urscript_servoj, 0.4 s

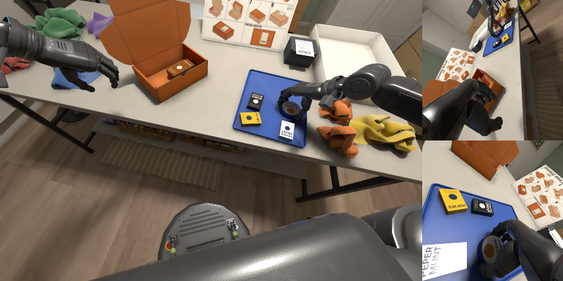R joints 89 92 -90 113 87 -44 -2, 442 -405 804, 0 0 -100, 92 39 0, 64, tips 16 7 125, 21 84 126, 3 87 125, -13 82 122, -27 90 109. L joints 90 53 -64 99 99 -72 -40, 537 195 932, 23 4 -97, -19 98 0, 42, tips 15 -18 124, 21 -75 125, 4 -75 125, -12 -75 121, -28 -77 109. Torso joints 182. Base. Camera 143 -18 1245, 46 -14 -88, -22 -97 4
servoj([1.5576, 1.6003, -1.5717, 1.9756, 1.5233, -0.7597, -0.0291]) # right
rq_move(85) # right
set_thumb([0.016, 0.007, 0.125]) # right
set_index([0.021, 0.084, 0.126]) # right
set_middle([0.003, 0.087, 0.125]) # right
set_ring([-0.013, 0.082, 0.122]) # right
set_little([-0.027, 0.090, 0.109]) # right
servoj([1.5682, 0.9330, -1.1127, 1.7268, 1.7295, -1.2514, -0.7011]) # left
rq_move(143) # left
set_thumb([0.015, -0.018, 0.124]) # left
set_index([0.021, -0.075, 0.125]) # left
set_middle([0.004, -0.075, 0.125]) # left
set_ring([-0.012, -0.075, 0.121]) # left
set_little([-0.028, -0.077, 0.109]) # left
set_torso([0.182])
set_base([0.000, 0.000, 0.0000])

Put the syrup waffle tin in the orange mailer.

servoj([1.6431, 1.5955, -1.4304, 1.9960, 1.5933, -0.9678, -0.0001]) # right
rq_move(125) # right
set_thumb([0.016, 0.023, 0.124]) # right
set_index([0.020, 0.075, 0.125]) # right
set_middle([0.005, 0.080, 0.125]) # right
set_ring([-0.013, 0.079, 0.122]) # right
servoj([1.5682, 0.9333, -1.1126, 1.7277, 1.7295, -1.2512, -0.7006]) # left
set_base([0.000, 0.000, -0.0003])
